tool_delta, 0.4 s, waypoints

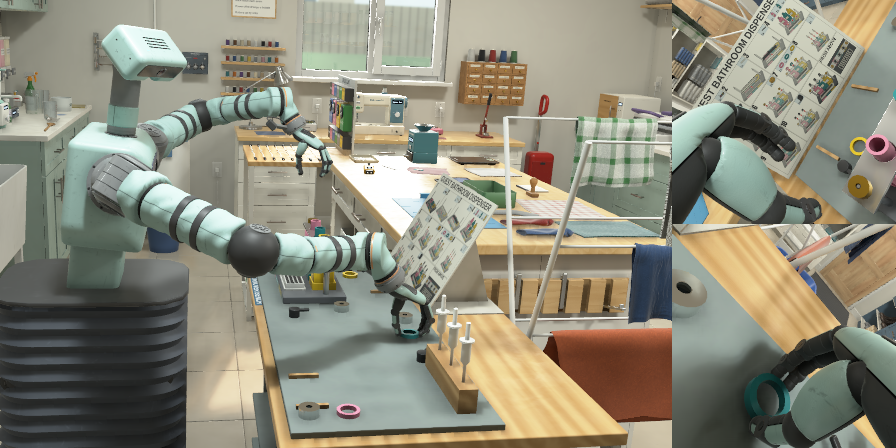R 182 597 1528, 0 100 0, 99 0 17, 34, tips 13 16 105, 20 63 106, 5 61 105. L -48 356 2015, 0 100 -1, -98 0 18, 44, tips 12 -11 104, 20 -67 105, 6 -68 105. Base. Camera 631, 1 24 97, 100 -5 0

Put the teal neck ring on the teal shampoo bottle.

R500501482500500500485t500505499i500496499m500495499 L500500500500500500499t500500500i500500500m500500500 B500500500
